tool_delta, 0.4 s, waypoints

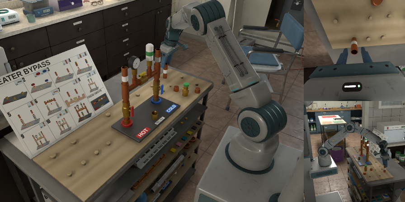R 85 602 1198, -14 98 10, -60 0 -80, 42. Base. Camera 696, 1 58 82, 100 -2 0

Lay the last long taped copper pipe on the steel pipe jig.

R503499517500500500500 B500500500
